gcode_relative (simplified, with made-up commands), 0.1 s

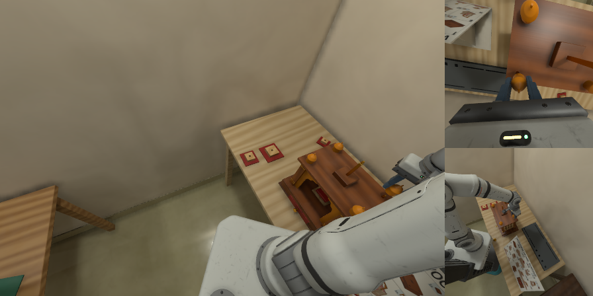R 340 -290 310, 0 1 -100, 60 80 1, 31. Base. Camera -6 169 819, 57 15 -81, 26 -97 0

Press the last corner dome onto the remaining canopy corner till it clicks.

G91 G1 X-0.4 Y-0.4 Z-0.9 A0.0 B0.0 C0.0 S0.5
